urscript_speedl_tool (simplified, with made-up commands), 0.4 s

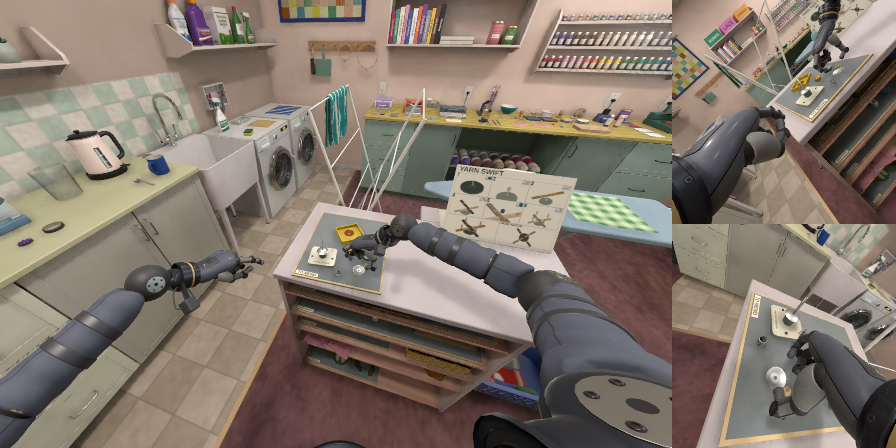R 76 587 487, -7 99 -10, -82 0 58, 32, tips 16 14 108, 16 80 109, 6 43 74, -10 40 66, -21 39 59. L -266 529 393, 22 94 27, -57 35 -74, 0, tips 33 -78 95, 29 -109 121, 6 -40 64, -9 -37 59, -22 -37 54. Base. Head -17 40. Camera 628, 0 64 77, 100 0 0

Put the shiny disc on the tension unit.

right: speedl(in_tool([-0.009, 0.000, 0.069, 0.00, 0.00, 0.00]), a=5)
right: rq_move(170)
right: set_thumb([0.000, 0.000, 0.000])
right: set_index([0.000, 0.000, 0.000])
right: set_middle([0.000, 0.000, 0.000])
right: set_ring([0.000, 0.000, 0.000])
right: set_little([0.000, 0.000, 0.000])
left: speedl(in_tool([0.000, 0.000, 0.000, 0.00, 0.00, 0.00]), a=5)
left: rq_move(255)
left: set_thumb([0.000, 0.000, 0.000])
left: set_index([0.000, 0.000, 0.000])
left: set_middle([0.000, 0.000, 0.000])
left: set_ring([0.000, 0.000, 0.000])
left: set_little([0.000, 0.000, 0.000])
set_base([0.000, 0.000, 0.000])
set_head([0.00, 0.00])
